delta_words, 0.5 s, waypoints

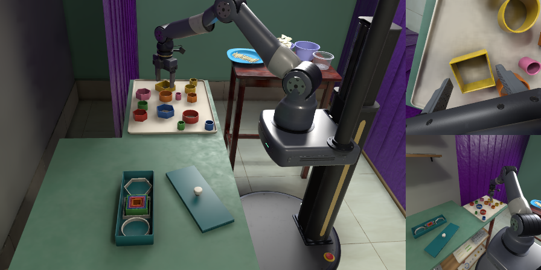R -130 707 1467, 0 100 0, 75 0 -67, 80. Base. Camera 754, 3 56 83, 100 -6 0

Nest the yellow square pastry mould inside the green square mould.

R down 16 tipaway 0 B500500500
